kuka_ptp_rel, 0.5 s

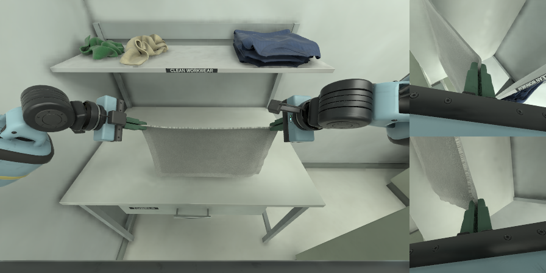R joints 141 54 -123 127 65 -57 -10, 499 -222 1118, 64 12 -76, 76 -1 65, 3. L joints 65 55 -36 123 71 -70 133, 501 200 1120, 56 -51 -66, 76 0 65, 3. Torso joints 487. Base. Head 0 43. Camera 136 0 1415, 73 0 -68, 0 -100 0

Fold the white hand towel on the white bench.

R: PTP_REL {A1 -6.21, A2 -1.99, A3 -0.83, A4 -3.99, A5 -6.00, A6 3.29, A7 1.76}
R: GRIP(0.0)
L: PTP_REL {A1 -3.63, A2 -1.77, A3 -1.84, A4 -4.06, A5 -3.99, A6 4.52, A7 -3.43}
L: GRIP(0.0)
